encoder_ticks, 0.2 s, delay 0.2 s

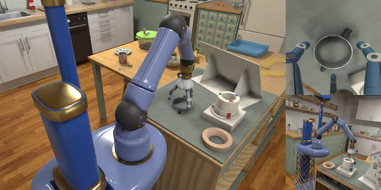R joints -5 37 9 100 -9 43 81, 529 97 49, 0 0 -100, 45 -89 0, 134, tips 0 -75 146, 64 37 147, -65 38 146. Torso joints 526. Base. Camera -309 -431 716, 59 60 -55, 71 -71 -1
1996,2475,2155,3188,1949,2536,2975,134,0,-75,146,64,37,147,-65,38,146,526,0,0,2048

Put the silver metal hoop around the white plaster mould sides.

1986,2499,2145,3193,1942,2503,2983,120,0,-70,146,58,33,146,-57,33,147,527,0,0,2048
